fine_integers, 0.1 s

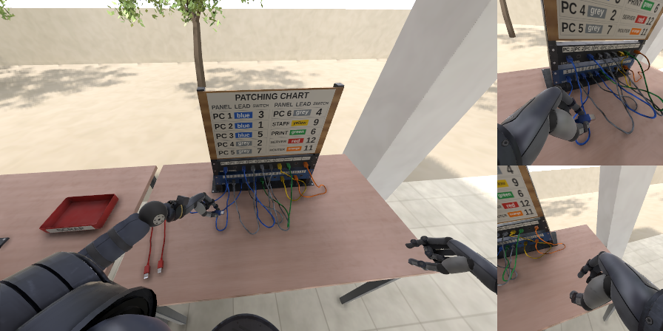R 445 -331 995, 9 64 -77, 99 -14 0, 17, tips 15 24 124, 15 70 125, 6 43 74, -10 40 66, -21 39 60. L 422 270 911, 18 -65 -74, -96 -27 0, 4, tips 16 -32 124, 16 -58 126, 7 -45 63, -10 -43 56, -22 -42 51. Base. Head 20 42. Camera 129 29 1471, 70 25 -67, 34 -94 0
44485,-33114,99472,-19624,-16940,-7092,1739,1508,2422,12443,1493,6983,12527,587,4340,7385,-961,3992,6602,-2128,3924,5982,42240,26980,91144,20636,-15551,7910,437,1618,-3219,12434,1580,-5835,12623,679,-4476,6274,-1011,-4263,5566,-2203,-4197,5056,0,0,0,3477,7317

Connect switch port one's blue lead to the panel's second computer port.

44444,-33178,99468,-19616,-16939,-7104,1688,1504,2432,12444,1483,6961,12510,573,4370,7410,-966,4042,6574,-2110,3926,5992,43362,25001,91197,22251,-14008,8454,0,1671,-4184,12223,1719,-4806,12305,675,-4476,6304,-1023,-4285,5541,-2137,-4119,5123,9,0,-5,3475,7317
